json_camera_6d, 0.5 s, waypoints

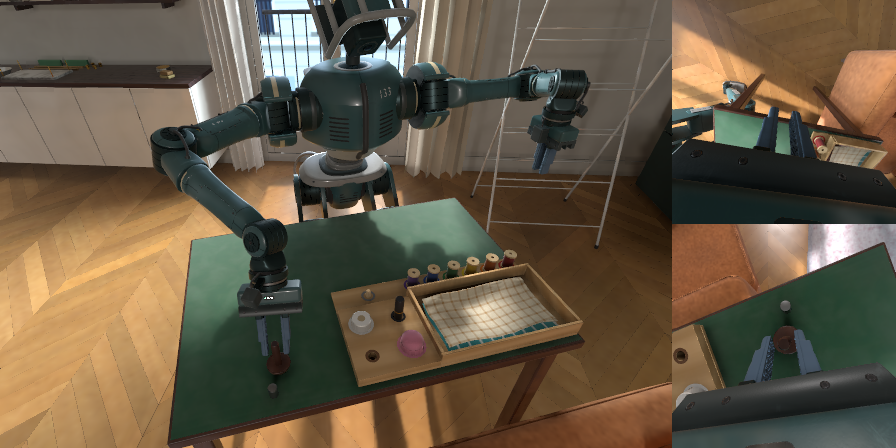R -112 228 696, 6 98 20, -100 7 -5, 28. L 529 -148 965, 4 80 60, 23 58 -78, 16. Base. Camera 666, -3 -80 -61
{"right": {"position": [-0.112, 0.228, 0.696], "rotation": [0.066, 0.198, -0.978, -0.996, 0.068, -0.053], "gripper": 0.028}, "left": {"position": [0.529, -0.148, 0.965], "rotation": [0.971, -0.169, 0.166, 0.234, 0.575, -0.784], "gripper": 0.016}, "base": [0.000, 0.000, 0.000]}

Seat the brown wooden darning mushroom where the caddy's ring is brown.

{"right": {"position": [-0.112, 0.228, 0.696], "rotation": [0.066, 0.198, -0.978, -0.996, 0.068, -0.053], "gripper": 0.017}, "left": {"position": [0.529, -0.148, 0.965], "rotation": [0.971, -0.169, 0.166, 0.234, 0.575, -0.784], "gripper": 0.016}, "base": [0.000, 0.000, 0.000]}
